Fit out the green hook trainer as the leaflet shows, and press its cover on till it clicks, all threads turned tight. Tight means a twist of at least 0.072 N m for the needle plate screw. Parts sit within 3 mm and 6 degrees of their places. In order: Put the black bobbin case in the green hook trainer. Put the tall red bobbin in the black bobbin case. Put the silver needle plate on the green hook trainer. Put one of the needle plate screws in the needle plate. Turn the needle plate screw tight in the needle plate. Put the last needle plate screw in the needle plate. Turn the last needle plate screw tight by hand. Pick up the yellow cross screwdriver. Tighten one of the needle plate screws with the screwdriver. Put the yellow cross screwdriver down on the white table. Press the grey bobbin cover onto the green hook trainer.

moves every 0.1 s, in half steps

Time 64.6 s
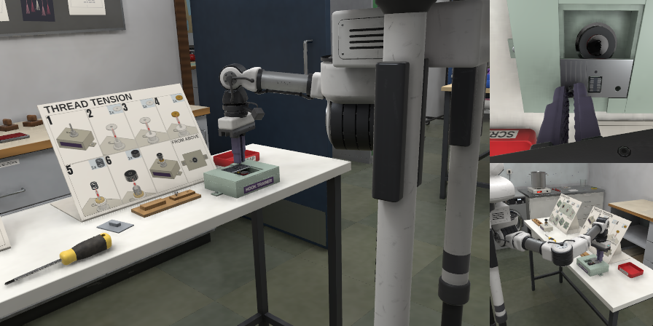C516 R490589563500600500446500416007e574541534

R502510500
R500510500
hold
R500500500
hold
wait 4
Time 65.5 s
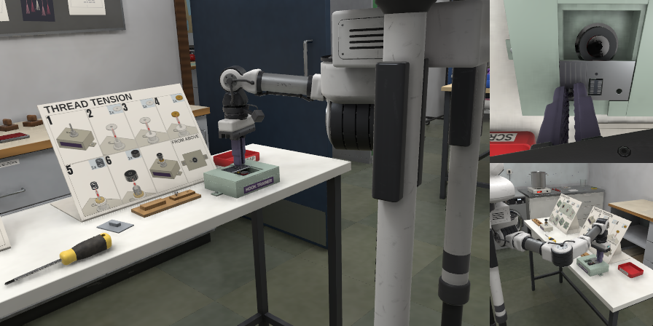C516 R490591563500600500446500416007e574542534

R502500500500548500500
R502500500500596500500
R502500500500622500500
R502500500500624500500
R502500500500624500500e498506500
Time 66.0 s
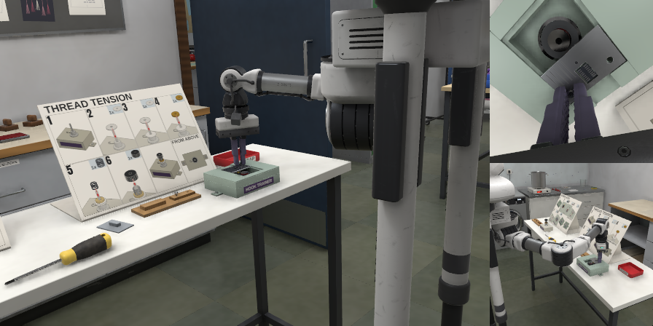C516 R490591563500600500401500485007e575542534

R502500500500624500500
R502500500500626500500
R500500500500626500500
R500500500500624500500
R500500500500624502500e498508500
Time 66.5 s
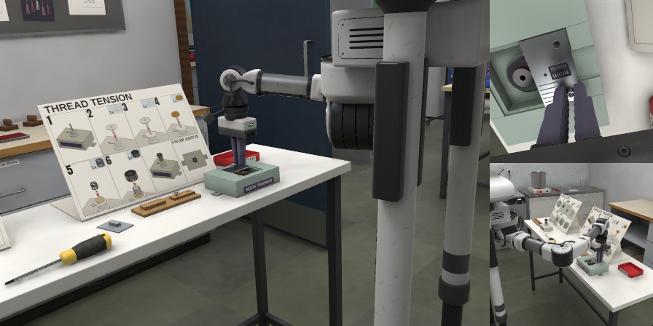C516 R490591563500600500441500581007e574542534

R500500500500624502500
R500500500500624502500
R500500500500624502500
R500500500500624502500e498506500
R500500500500624500500
